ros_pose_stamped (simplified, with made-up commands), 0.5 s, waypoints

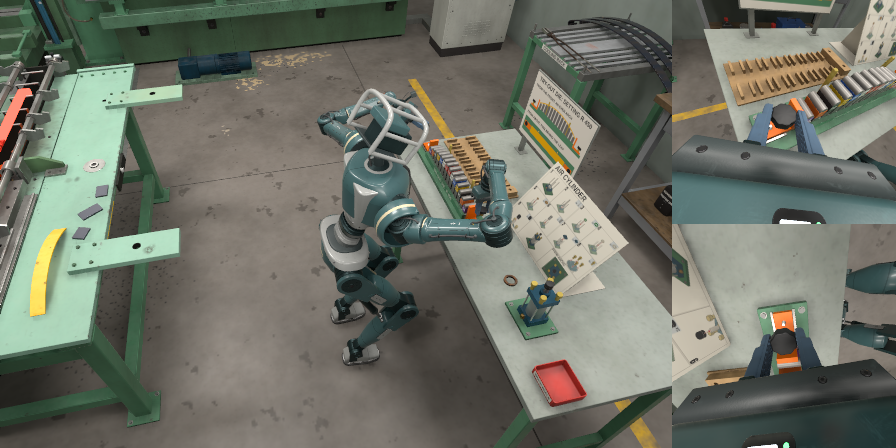R 412 -142 989, 2 -1 -100, -100 -5 -2, 32. L 400 423 996, 71 -49 -50, -57 -82 0, 32. Base. Camera -416 -1195 2229, 16 66 -73, 97 -24 -1
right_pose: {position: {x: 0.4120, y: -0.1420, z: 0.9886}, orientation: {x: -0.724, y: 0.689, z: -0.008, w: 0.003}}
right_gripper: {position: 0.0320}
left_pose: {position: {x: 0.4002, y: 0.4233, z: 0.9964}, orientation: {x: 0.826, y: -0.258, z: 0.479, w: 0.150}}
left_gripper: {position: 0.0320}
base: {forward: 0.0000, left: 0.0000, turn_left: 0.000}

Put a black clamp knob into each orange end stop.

right_pose: {position: {x: 0.4171, y: -0.1359, z: 0.9376}, orientation: {x: -0.717, y: 0.697, z: -0.008, w: 0.001}}
right_gripper: {position: 0.0004}
left_pose: {position: {x: 0.4154, y: 0.4293, z: 0.9404}, orientation: {x: 0.823, y: -0.266, z: 0.476, w: 0.156}}
left_gripper: {position: 0.0002}
base: {forward: 0.0000, left: -0.0001, turn_left: 0.000}
